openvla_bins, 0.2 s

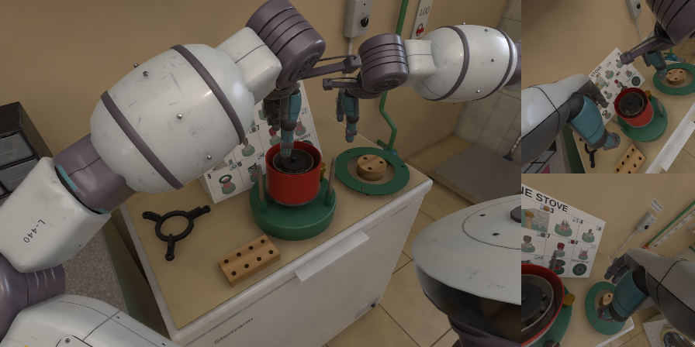R 228 -128 827, 7 71 70, 5 -70 71, 65, tips 21 15 153, 34 101 155, 9 101 155. L 40 -79 641, 4 75 66, 17 65 -74, 45, tips 22 -13 153, 21 -102 155, 8 -55 93. Camera 720, -5 -75 -66

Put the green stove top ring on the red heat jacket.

143 127 163 126 120 121 141 128 128 128 128 128 128 128 128 128 159 129 148 128 128 127 74 128 124 128 128 132 128 128 128 127
